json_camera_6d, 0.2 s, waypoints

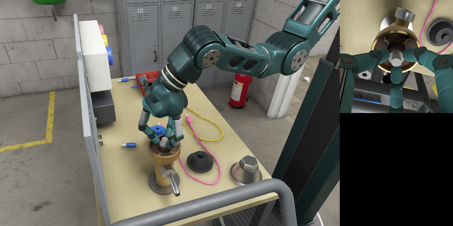R -13 61 611, -3 80 60, 99 -5 11, 23, tips 0 -20 152, 17 10 152, -17 10 152. Camera 583, 3 -80 -60
{"arm": {"position": [-0.013, 0.061, 0.611], "rotation": [-0.113, -0.598, 0.793, 0.993, -0.047, 0.106], "gripper": 0.023, "thumb": [0.000, -0.020, 0.152], "index": [0.017, 0.010, 0.152], "middle": [-0.017, 0.010, 0.152]}}

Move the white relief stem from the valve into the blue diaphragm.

{"arm": {"position": [-0.013, 0.061, 0.610], "rotation": [-0.113, -0.598, 0.794, 0.993, -0.046, 0.107], "gripper": 0.015, "thumb": [0.000, -0.016, 0.152], "index": [0.013, 0.007, 0.152], "middle": [-0.013, 0.008, 0.152]}}
